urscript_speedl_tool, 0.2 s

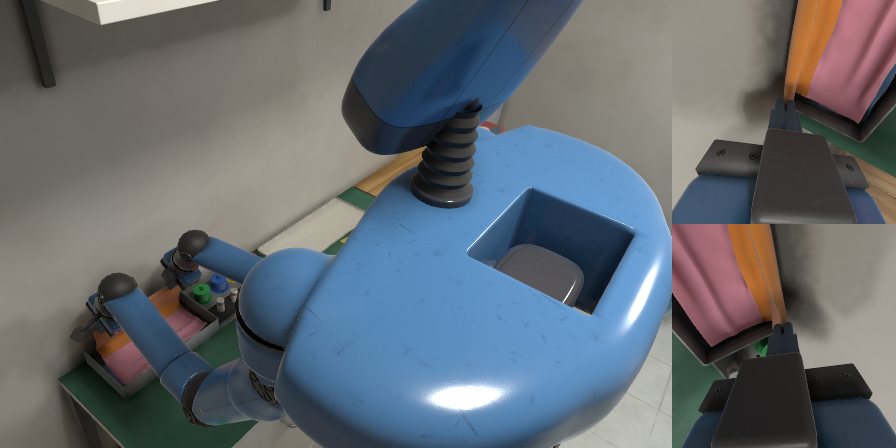R -362 985 1014, -40 86 32, -68 -52 53, 2. L -485 985 856, -40 86 32, 67 52 -53, 3. Base. Camera 1113, 4 60 80, 100 -7 0

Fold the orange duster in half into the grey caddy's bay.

speedl(in_tool([0.001, -0.054, 0.013, 0.10, 0.00, 0.00]), a=5) # right
rq_move(255) # right
speedl(in_tool([-0.001, 0.052, 0.011, -0.09, 0.00, 0.00]), a=5) # left
rq_move(240) # left
set_base([0.000, 0.000, 0.00])
